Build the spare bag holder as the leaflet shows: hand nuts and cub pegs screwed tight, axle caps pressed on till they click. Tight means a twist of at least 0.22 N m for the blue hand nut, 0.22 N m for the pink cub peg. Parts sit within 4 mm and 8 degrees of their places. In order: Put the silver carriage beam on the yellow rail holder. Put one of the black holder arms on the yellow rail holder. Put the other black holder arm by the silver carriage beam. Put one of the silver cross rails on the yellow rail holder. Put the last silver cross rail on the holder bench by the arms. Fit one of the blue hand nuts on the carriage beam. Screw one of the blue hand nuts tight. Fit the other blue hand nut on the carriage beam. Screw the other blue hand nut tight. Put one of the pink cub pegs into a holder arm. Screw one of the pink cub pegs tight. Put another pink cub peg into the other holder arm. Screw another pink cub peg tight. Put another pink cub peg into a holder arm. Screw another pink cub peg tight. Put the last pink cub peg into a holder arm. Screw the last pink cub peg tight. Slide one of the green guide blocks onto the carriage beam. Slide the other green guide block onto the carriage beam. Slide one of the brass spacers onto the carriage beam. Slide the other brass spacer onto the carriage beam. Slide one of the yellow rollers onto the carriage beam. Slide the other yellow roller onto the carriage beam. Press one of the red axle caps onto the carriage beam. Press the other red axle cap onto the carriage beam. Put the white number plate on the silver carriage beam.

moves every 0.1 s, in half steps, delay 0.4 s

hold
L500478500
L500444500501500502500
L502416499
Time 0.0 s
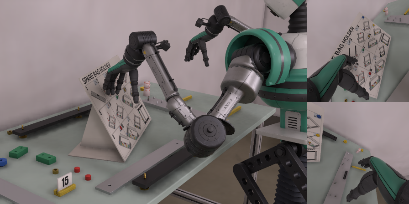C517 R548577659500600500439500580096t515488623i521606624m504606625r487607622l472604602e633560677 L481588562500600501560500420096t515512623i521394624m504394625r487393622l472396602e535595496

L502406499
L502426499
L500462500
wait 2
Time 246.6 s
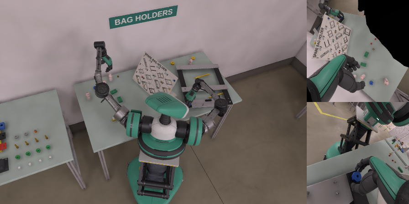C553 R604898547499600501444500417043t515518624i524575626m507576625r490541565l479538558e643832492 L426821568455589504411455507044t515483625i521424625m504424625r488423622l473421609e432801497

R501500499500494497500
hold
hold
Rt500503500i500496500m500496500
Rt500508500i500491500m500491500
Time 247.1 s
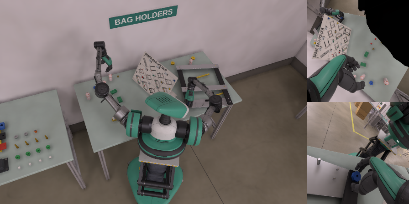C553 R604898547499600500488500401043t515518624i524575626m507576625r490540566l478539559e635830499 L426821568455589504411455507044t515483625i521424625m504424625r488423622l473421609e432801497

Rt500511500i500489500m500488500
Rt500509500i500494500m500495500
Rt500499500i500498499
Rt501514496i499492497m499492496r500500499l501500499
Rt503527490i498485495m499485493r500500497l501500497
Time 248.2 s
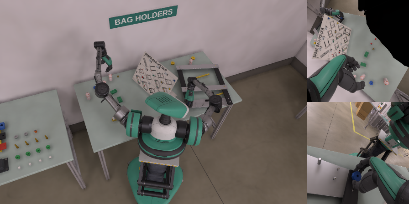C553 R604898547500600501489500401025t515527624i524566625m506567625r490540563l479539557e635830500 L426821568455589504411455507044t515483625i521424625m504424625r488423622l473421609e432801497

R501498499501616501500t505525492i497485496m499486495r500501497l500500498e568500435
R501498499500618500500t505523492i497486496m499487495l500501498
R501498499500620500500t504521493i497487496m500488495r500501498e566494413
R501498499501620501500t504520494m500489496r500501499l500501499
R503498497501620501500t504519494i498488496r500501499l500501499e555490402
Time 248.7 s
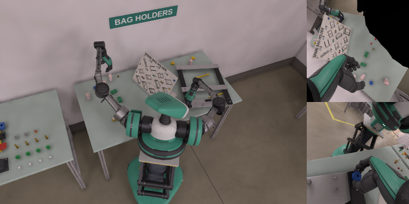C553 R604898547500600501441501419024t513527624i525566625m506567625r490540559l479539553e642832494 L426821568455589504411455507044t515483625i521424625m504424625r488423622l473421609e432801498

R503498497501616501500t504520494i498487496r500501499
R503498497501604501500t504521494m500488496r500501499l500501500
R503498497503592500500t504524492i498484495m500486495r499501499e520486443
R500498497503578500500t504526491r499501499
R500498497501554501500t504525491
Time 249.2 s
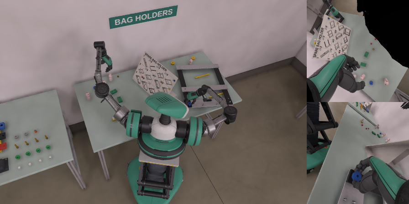C553 R604898547501600500401501510025t514527624i524567625m506567625r490541557l478541551e658830473 L426821568455589504411455507044t515483625i521424625m504424625r488423622l473421609e432801498

R500498497500530500500
R500498497500512500500
Rt504524492
hold
Rt504523493i497485496m500487495
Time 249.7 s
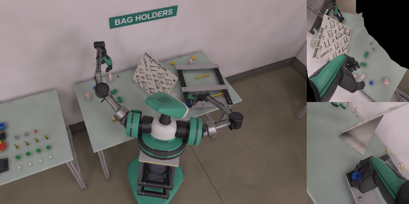C553 R603898547500600500434500575025t514527624i525567625m506567625r490543556l478542551e663828460 L426821568455589504411455507044t515483625i521424625m504424625r488423622l473421609e432801498

Rt502514496i498491497m500492497
R500498497499496499500t500502500i500498500m500498500
R500498497499494499500t500499500i500501500m500501500
Rt500499500i500501500m500501500
R500500497501490499500t500499499i500502499m500502499
R501500499500470500500t500498500i500502500m500502500
R501500499500446500500t500493500i500507500m500507500r500499502l500499502
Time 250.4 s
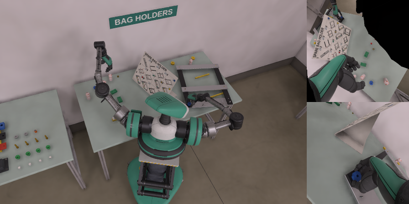C553 R603898547499600500437500578026t514526624i525567626m506568626r489543556l478542551e663828460 L426821568455589504411455507044t515483625i521424625m504424625r488423622l473421609e432801498

R503500500500422500500i499506500m500507500r500499504l501498503
R501500501500406500500m500504499r501497505l501498506
R500498503500392500500r500499506l501499503
R499498501500386500500t501499500m500499500r500500504
R499500501500384500500r500501503l500500502
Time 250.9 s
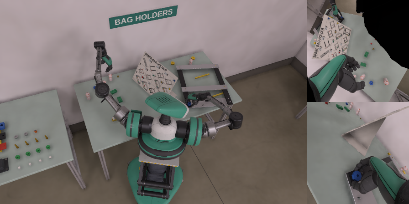C553 R604898547500600500422500563035t514523624i525572626m506573626r490542556l478542551e662828462 L426821568455589504411455507044t515483625i521424625m504424625r488423622l473421609e432801498

R499500501500384500500r500500502e438506594
R499500501500382500500r500500502
R501498501500382497500l500500502e428490581
R501500501500384497500r500500501
R501498501500390497500e439484553
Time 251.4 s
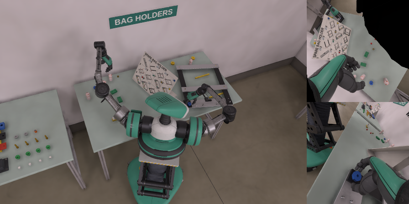C553 R604898547500600501406500467043t515518624i524576625m506576625r490541564l478540557e651833484 L426821568455589504411455507044t515483625i521424625m504424625r488423622l473421609e432801498

R500500500500420497500
R501498501500454494500
R503500500500482497500
R503500500500494497500
R503500500
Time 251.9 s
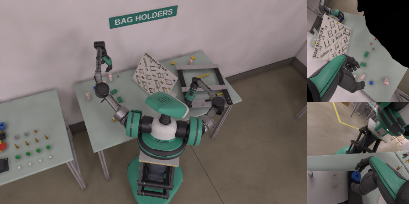C553 R603898547498600501476500403043t515518624i524576625m506576625r490541566l478540559e636830499 L426821568455589504411455507044t515483625i521424625m504424625r488423622l473421609e432801497

hold
Rt500502500i500497500m500497500
Rt500508500i500492500m500491500
Rt500511500i500488500m500488500
Rt500510501i500495500m500495500
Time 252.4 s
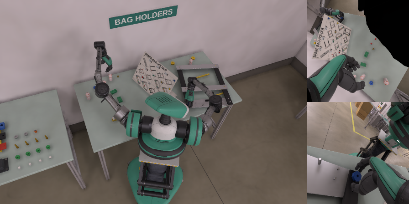C553 R604898547499600501489500401043t515518624i524576625m506576625r490541566l478540559e635830500 L426821568455589504411455507044t515483625i521424625m504424625r488423622l473421609e432801497

Rt500499501m500500499
Rt501511497i498493498m500492497r500500499l501500499
Rt502525491i498485496m499485494r500500497l501500497
Rt503532487i497482494m499482493
R500498500500504500500r500500497l501500497
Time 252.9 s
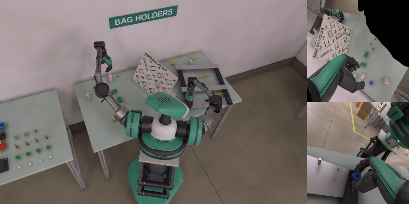C553 R604898547500600501489501401028t515525625i524568626m506568626r490541566l478540559e635830500 L426821568455589504411455507044t515483625i521424625m504424625r488423622l473421609e432801497

R500498500500522500500t504531488i497481494m500482493r500500497
R500498500500546500500t504530488i498482494l500500498
R501498499501578501500t504529489i498482495m500483494r500500497l500500498e538504470
R501500499501602501500t504526490i498484495m500485494l500501498
R501500499500616500500t503524492i498485496m499486495r500501497l500501498e565500438
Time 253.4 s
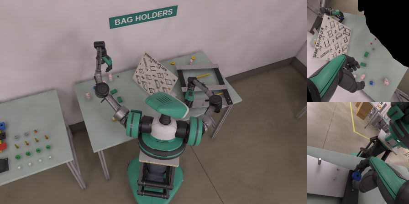C553 R604898547500600500488500401024t514527624i523567625m505567625r490540563l479540556e635830500 L426821568455589504411455507044t515483625i521424625m504424625r488423622l473421609e432801497

R501500499500620500500t503522493i498487496m499487495l500501498
R501500499501620501500t503520494i498488497m499488496r500501498l500501498e569494413
R501500499501618501500t503519494m500489496
R501500499501618501500i498489497r499501499l500501499
R501500499501618501500e543486408
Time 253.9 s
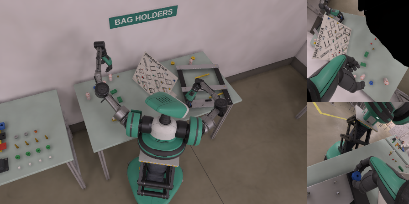C553 R604898547501600500427501432025t514527624i524566626m506567625r490541559l479540553e645832491 L426821568455589504411455507044t515483625i521424625m504424625r488423622l473421609e432801497

R501500499501606501500t503520494i498488496r500501499
R501498499500594500500t503522493i498487496m500487496r500501499
R500498497500580500500t503523493i498486496
R500498497503556500500t504524492m500486495
R500498497503532500500t504523492
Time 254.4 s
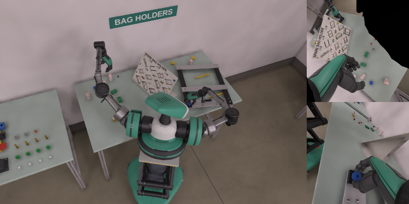C553 R604898547501600500404501528025t515527624i524567626m506567625r490542557l478542551e659830469 L426821568455589504411455507044t515483625i521424625m504424625r488423622l473421609e432801498

hold
R500498497500504500500
Rt504522493m499487495
hold
Rt502514496i498491498m499492497
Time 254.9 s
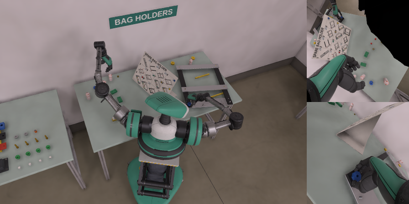C553 R603898547500600500436500577025t514527624i524566626m507567626r490543556l478542551e663828460 L426821568455589504411455507044t515483625i521424625m504424625r488423622l473421609e432801497

R500498497499496499500t500503499i500498499m500498499
R500498497499494499500t500499500i500501500m501501500
Rt500499500i500501500m501501500
R501500499500490500500t500498500i500501500m500501500
R501500499500472500500t500498500i500502500m500502500
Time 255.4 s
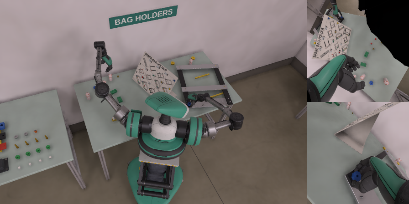C553 R603898547499600500438499578025t515527624i524567626m506567626r490543556l478542551e663828459 L426821568455589504411455507044t515483625i521424625m504424625r488423622l473421609e432801497

R501500499499448499500t500494500i500507499m500507499r500499502l500499501
R501500499499424499500t500494500i499508499m500508499r500497503l501497503
R500500500500408500500i499505499r500498506l500499504
R500500503501394501500t501498500i499501500m500501500r500499504l500499503
R500498503501386501500r500500503l501499505
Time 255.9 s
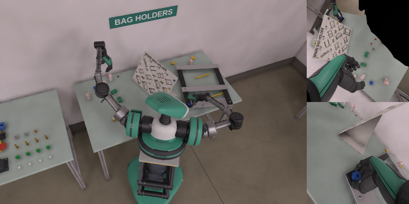C553 R604898547500600500430500572031t514524624i525570626m507570626r490543556l478542551e662828460 L426821568455589504411455507044t515483625i521424625m504424625r488423622l473421609e432801497

R499498501500384500500m500498500r500500502
R499500501500384500500r500500502l501500504e441506591
R499500501499384499500r500500502l500500502
R501500501500384497500r500500502e430492582
R501498501500382497500r500500502e430488571
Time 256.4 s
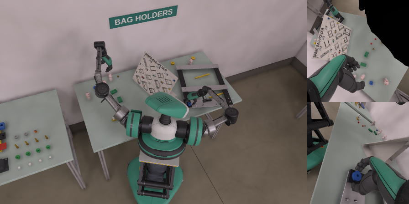C553 R604898547500600501400500498043t515518624i524576625m507577625r490540562l478539556e657832475 L426821568455589504411455507044t515483625i521424625m504424625r488423622l473421609e432801497

R501498501500386497500
R500498500500416497500e456490536
R501500501500452497500
R504500501500480497500
hold
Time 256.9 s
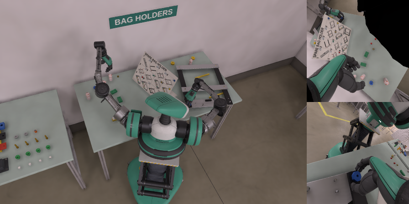C553 R604898547498600501449500414043t515518624i524576625m507576625r490540565l479539560e641832495 L426821568455589504411455507044t515483625i521424625m504424625r488423622l473421609e432801497

hold
hold
R500498500501500499500t500501500i500498500m500498500
Rt500507500i500493500m500492500
Rt500511500i500489500m500488500
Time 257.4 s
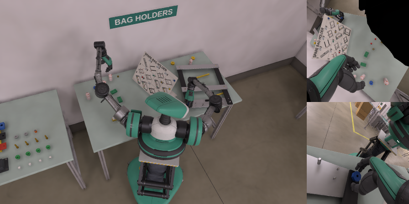C553 R604898547499600500489500401043t515518624i524576625m507576625r490540566l479539560e635831500 L426821568455589504411455507044t515483625i521424625m504424625r488423622l473421609e432801497

Rt500507500i500492500m500496500
Rt500506499i500498499m499497498r500500499l500500499
Rt502519494i499493497m499491495r500500497l501500498
R500500500500502500500t502524492i498490497m499488495l501500497
R500500500500520500500r500500497
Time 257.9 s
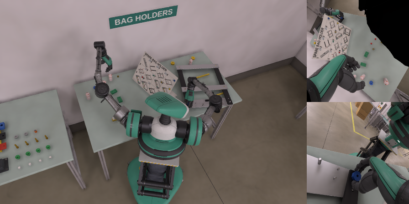C553 R604898547499600501489501401028t515525624i524568626m507569626r490540566l479539560e635830499 L426821568455589504411455507044t515483625i521424625m504424625r488423622l473421609e432801497

R500498497500544500500t503524492i498487497m500486496r500500497l501500497
R500498497500576500500i499486496r500500497e535504473
R500500497500600500500r500500497l500501498
R501500499500614500500t503526491r500501497l500500498e565500438
R503500497501618501500t503529489i498486496m499485494l500500498
R501500499501620501500t504531487i497484495m499484493r500501498l500501498e569494413
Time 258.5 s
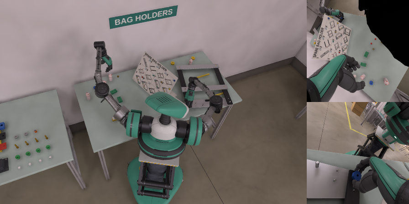C553 R604898548500600501475501403025t515528624i523568625m506568625r490540562l479539556e636831498 L426821568455589504411455507044t515483625i521424625m504424625r488423622l473421609e432801497

R501500499501618501500t504532487
R500500497501618501500r500501499l500501499
R500500497501618501500t504530488m499484494l500501499e545486406
R500500497501608501500
R500500497501594501500t504528490i498485496m500486495r499501499l500501499
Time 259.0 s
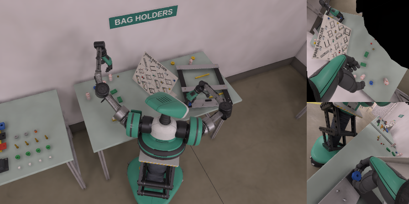C553 R604898547501600500406501465024t514528624i524567625m506567625r490541558l479540553e652831483 L426821568455589504411455507044t515483625i521424625m504424625r488423622l473421609e432801498

R499500499501580501500t504527490
R499498499501558501500t504526491i498485496r499501499
R499498499500534500500t504525491i498486496m500487495
R499500499500514500500t504524491i498487496
R500500500501504499500t504524492r500501500
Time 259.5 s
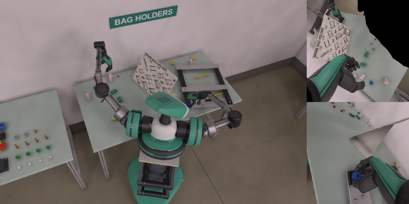C553 R604898547500600500422500563024t514528624i523567625m506567625r490542556l478542551e662828461 L426821568455589504411455507044t515483625i521424625m504424625r488423622l473421609e432801497

Rt503515495i499492497m500492497
Rt502516495
Rt501511497i499494498m500494498
R500498497500498500500t500504499i500498500m500498499
R500498497500494500500t500500501i500500501m500501500
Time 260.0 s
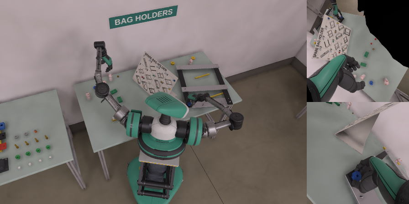C553 R604898547500600500438499578025t515528624i523567625m506568625r490543556l478542551e663828459 L426821568455589504411455507044t515483625i521424625m504424625r488423622l473421609e432801497

Rt500499500i500501500m500501500
R501500499499492499500t500498500i500501500m500501500
R501500499499476499500i500502500m500502500
R501500499499452499500t500493500i500506500m500506500r500499502l500499501
R501500499500426500500t500493500i500508500m500508500r500498503l500498504
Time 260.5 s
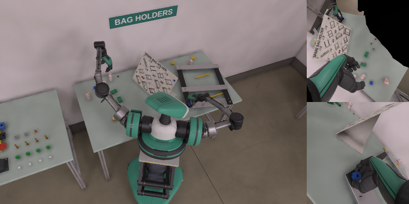C553 R604898547500600500436499577028t515526624i524569626m506569625r490543556l478542551e663828459 L426821568455589504411455507044t515483625i521424625m504424625r488423622l473421609e432801497

R501500501500408500500i500506500r500498507l500499503
R500498503500396503500i500501500m500501500r500500504l501499505
R500498503499388501500i500498500m500498500r500500503
R500498503500384500500r500500502l500500503
R500500503500382500500r500500502l500500502e441504591
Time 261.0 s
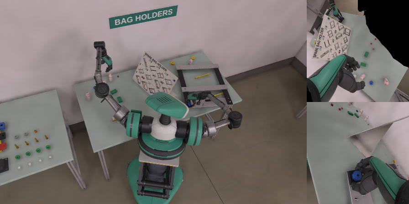C553 R604898546501600500408501539044t515519624i524578625m506578625r490541560l478540554e661830466 L426821568455589504411455507044t515483625i521424625m504424625r488423622l473421609e432801497

R500500503500382500500r500500502
R500500503500384497500l501500501e430492582
R499500501500384497500r500499501l501500501
R500498503500386497500r500499501e435486557
R501498501500412497500
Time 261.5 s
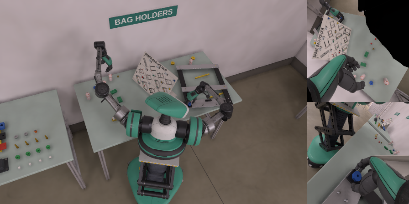C553 R604898547499600501413500451043t515518624i524576625m506576625r490541564l478540558e651833483 L426821568455589504411455507044t515483625i521424625m504424625r488423622l473421609e432801497

R501498501500448497500
R501500499500478497500
hold
hold
hold
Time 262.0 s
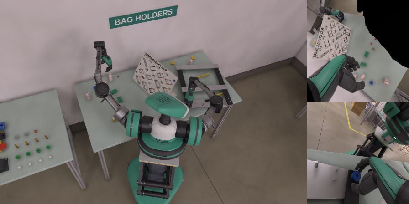C553 R604898547498600501483500401043t515518624i524576625m506576625r490540566l479539559e636831499 L426821568455589504411455507044t515483625i521424625m504424625r488423622l473421609e432801497

Rt500501501i500498500m500498500
Rt500507501i500492500m500492500
Rt500512500i500488500m500488500
Rt501504499i500498499m500498499
Rt501514496i499494498m500494497r500500499l500500499
Rt503525491i498488496m500488495r500500497l500500497
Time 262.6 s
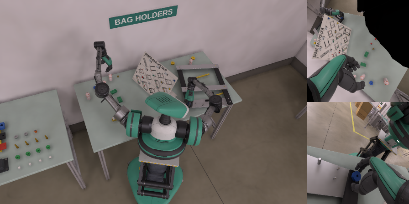C553 R604898547499600500488500401038t515520625i524573626m506573626r490540566l479539559e635831500 L426821568455589504411455507044t515483625i521424625m504424625r488423622l473421609e432801497

Rt504536485i498481494m499482493
R501498499500518500500r500500497l501500497
R501498499500540500500t504535485i498481494m499483493r500500497
R501498499500568500500t505535485l501501498e530500476
R501498499500590500500t506534486i497483494r500500497l500501498
R503498497500604500500t506531488i497484495m500485494l500500498
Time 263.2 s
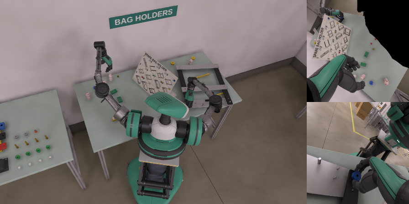C553 R604898547499600500488500401024t515528623i524567625m506567624r490540563l479540557e635831500 L426821568455589504411455507044t515483625i521424625m504424625r488423622l473421609e432801497

R503498497501608501500t506529489i497485496m500486495r500501497l500500498e565500435
R503498497501608501500t506527490i497486496m500487495l500501498
R501498499500606500500t506526491
R500500497500606500500t505524492i498486496m500488496r500501499l500501499e553490415
R501500496501606501500i498487496
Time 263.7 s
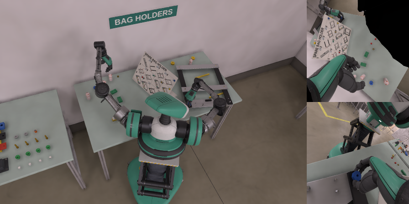C553 R604898547500600500433500426024t513528623i524567625m506567624r490540559l479540553e643832492 L426821568455589504411455507044t515483625i521424625m504424625r488423622l473421609e432801497

R501498496501606501500t504523492m500489496r500501499
R501500496501604501500i498487496r499501499
R500498497501580501500t504524492i498486496m500488496e520488446
R500498497501548501500t504525491i498485495m500487495
R499498499500522500500
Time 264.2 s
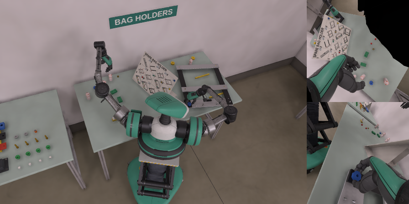C553 R604898547501600500400501510024t514528624i524567625m506567625r490542557l478542551e658830473 L426820568455589504411455507044t515483625i521424625m504424625r488423622l473421609e432801497

hold
R500498497501502499500
Rt504526491r500501500
hold
Rt504524492i499486496m499488495
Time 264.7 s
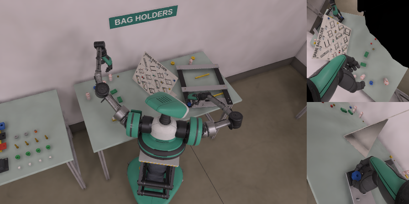C553 R604898547499600500423500564024t514528624i523567625m506567625r489542556l478542551e662828462 L426821568455589504411455507044t515483625i521424625m504424625r488423622l473421609e432801498

R500498497500498500500t502511497i499494498m500494498
R500498497500496500500t500499500i499500500m501500500r500499500
R501498499499494499500t500499500i499501500m501501500
Rt500499500i500501500m500501500
R500500497500482500500t500498500i500502500m500502500
R501500499500462500500t500496500i500503500m500503500
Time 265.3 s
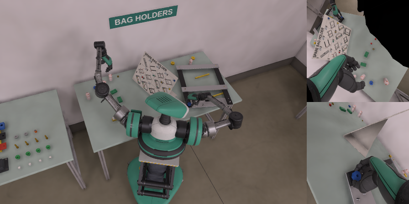C553 R604898547500600501423499564025t514528624i524567625m506567625r490543556l478542551e662828461 L426821568455589504411455507044t515483625i521424625m504424625r488423622l473421609e432801497

R503500500500432500500t500492500i500507500m500507500r500499502l500499501
R501500501500404500500m500507500r500499506l501498505e473506567
R499500501500388500500t501496501r500500505l500499504
R497498503500384500500i500499500m500501500r500499503
R499500501500384500500m500498500r500500502l500500502e440506598
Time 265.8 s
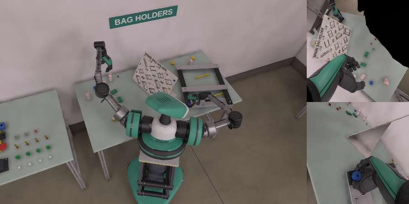C553 R604898547500600500412500547034t514523624i523572625m506572625r490542556l478542551e661829466 L426821568455589504411455507044t515483625i521424625m504424625r488423622l473421609e432801497

R500498503500382500500i500499500r500500502
R500498503499382499500r500500502
R499500501500384497500r500500502l500500502e430498574
R499500501500384497500r500500502
R500498503500384497500
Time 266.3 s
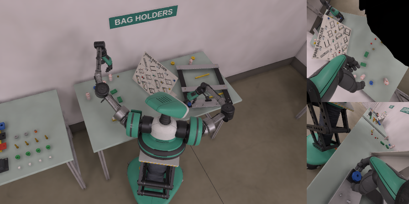C553 R604898547499600501411500454043t515518625i523576625m506577625r490541562l478540556e648831487 L426821568455589504411455507044t515483625i521424625m504424625r488423622l473421609e432801497

R500498503500410497500r500499501l501500501e461488528
R500498500500446497500
R503498500501476496500l501499501
hold
R501500501501498499500
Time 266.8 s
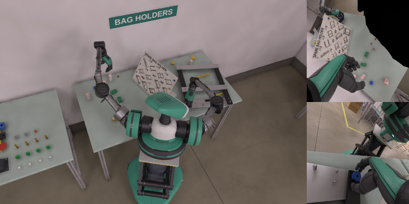C553 R604898547498600501484500401043t515518625i524576625m506576625r490541565l478540559e636831499 L426821568455589504411455507044t515483625i521424625m504424625r488423622l473421609e432801497

hold
Rt500502500i500499500m500499500
Rt500507500i500493500m500493500
Rt500513500i500488500m500488500
Rt500512500i500488500m500488500
Rt500512500i500490500m500497500
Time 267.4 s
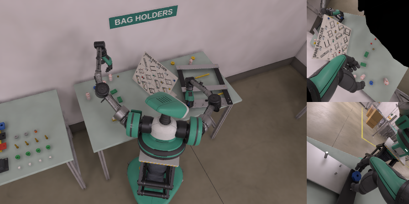C553 R604898548499600501509501400043t515518625i524576625m506576625r490540566l479539560e633829501 L426821568455589504411455507044t515483625i521424625m504424625r488423622l473421609e432801497

Rt501508497i499496498m500496497l500500499
Rt502520492i498492496m500491495r500500497l500500498
Rt503530487i498486494m499485493l501500497
Rt504529489r500500497
R500498500500516500500i498484496r500500497l501501497
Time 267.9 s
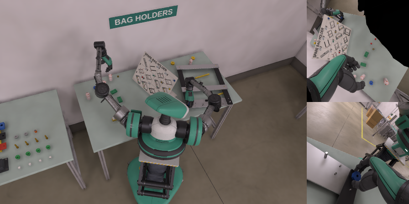C553 R604898547500600501509501400027t515526626i524567627m506568627r490540566l479539560e633829501 L426821568455589504411455507044t515483625i521424625m504424625r488423622l473421609e432801497

R501498499500538500500m500485495r500500497
R501498499500562500500r500500497l500500498
R501498499500578500500r500501497l500500498e531504477
R501498499500586500500
R501498499501588501500r500501498l500501498
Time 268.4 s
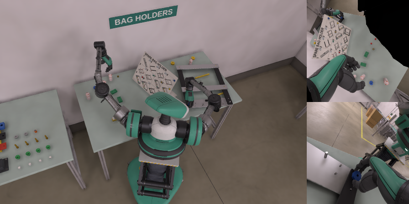C553 R604898548500600501506501400024t514528624i524567625m506567625r490540562l479539556e633830501 L426821568455589504411455507044t515483625i521424625m504424625r488423622l473421609e432801497

R501498499501588501500e552500450
R501498499501588501500
R501498499500580500500r500501499l500501499
R501498499501572501500
R500498500501560501500t508529489m499485494l500501499e534496455
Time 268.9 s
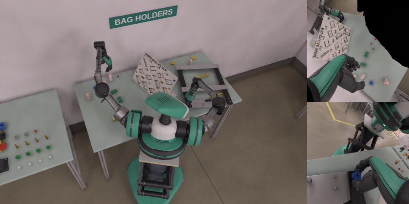C553 R604898547500600501437501422024t514528624i524567626m506567625r490541558l479540553e644831492 L426821568455589504411455507044t515483625i521424625m504424625r488423622l473421609e432801498

R500498500501550501500t510529489i497486495r499501499
R500498500500540500500
R500498500500532500500
R500498500500524500500t513529489r500501499
R500498500503518500500
